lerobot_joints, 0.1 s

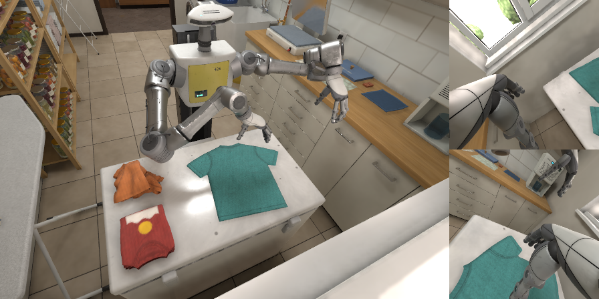R joints 68 31 -43 127 72 -87 28, 501 61 173, 0 0 -100, 34 94 0, 104, tips 9 -10 133, 25 112 135, 7 113 135, -11 113 131. L joints 55 75 -15 125 77 -101 53, 574 355 297, 0 0 -100, -100 0 0, 104, tips 9 10 133, 25 -112 135, 6 -113 135, -11 -113 131. Torso joints 635. Base. Camera 1039 -381 829, -58 33 -74, 41 91 9
{"right_j1.pos": 67.6, "right_j2.pos": 31.3, "right_j3.pos": -42.9, "right_j4.pos": 127.1, "right_j5.pos": 71.7, "right_j6.pos": -86.6, "right_j7.pos": 28.2, "right_grip.pos": 100, "right_thumb_x.pos": 8.8, "right_thumb_y.pos": -10.0, "right_thumb_z.pos": 133.1, "right_index_x.pos": 24.9, "right_index_y.pos": 112.3, "right_index_z.pos": 134.9, "right_middle_x.pos": 6.5, "right_middle_y.pos": 112.7, "right_middle_z.pos": 135.3, "right_ring_x.pos": -11.4, "right_ring_y.pos": 113.2, "right_ring_z.pos": 131.3, "left_j1.pos": 54.7, "left_j2.pos": 75.3, "left_j3.pos": -15.1, "left_j4.pos": 124.8, "left_j5.pos": 76.7, "left_j6.pos": -100.8, "left_j7.pos": 52.9, "left_grip.pos": 100, "left_thumb_x.pos": 8.8, "left_thumb_y.pos": 9.9, "left_thumb_z.pos": 133.1, "left_index_x.pos": 24.9, "left_index_y.pos": -112.5, "left_index_z.pos": 134.8, "left_middle_x.pos": 6.5, "left_middle_y.pos": -112.6, "left_middle_z.pos": 135.3, "left_ring_x.pos": -11.4, "left_ring_y.pos": -113.2, "left_ring_z.pos": 131.3, "t1.pos": 635.0, "forward.pos": 0.0, "left.pos": 0.0, "turn_left.pos": 0.0}

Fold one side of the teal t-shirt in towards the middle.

{"right_j1.pos": 67.9, "right_j2.pos": 30.6, "right_j3.pos": -43.6, "right_j4.pos": 126.4, "right_j5.pos": 71.0, "right_j6.pos": -86.4, "right_j7.pos": 28.3, "right_grip.pos": 94, "right_thumb_x.pos": 9.8, "right_thumb_y.pos": -4.0, "right_thumb_z.pos": 134.0, "right_index_x.pos": 24.9, "right_index_y.pos": 106.3, "right_index_z.pos": 135.9, "right_middle_x.pos": 6.5, "right_middle_y.pos": 106.7, "right_middle_z.pos": 135.3, "right_ring_x.pos": -11.4, "right_ring_y.pos": 107.2, "right_ring_z.pos": 131.3, "left_j1.pos": 55.1, "left_j2.pos": 74.3, "left_j3.pos": -15.4, "left_j4.pos": 124.0, "left_j5.pos": 77.1, "left_j6.pos": -99.8, "left_j7.pos": 50.2, "left_grip.pos": 93, "left_thumb_x.pos": 9.8, "left_thumb_y.pos": 3.9, "left_thumb_z.pos": 134.1, "left_index_x.pos": 24.9, "left_index_y.pos": -106.5, "left_index_z.pos": 135.8, "left_middle_x.pos": 6.5, "left_middle_y.pos": -106.6, "left_middle_z.pos": 135.3, "left_ring_x.pos": -11.4, "left_ring_y.pos": -107.2, "left_ring_z.pos": 131.3, "t1.pos": 635.0, "forward.pos": 0.0, "left.pos": 0.1, "turn_left.pos": 0.0}
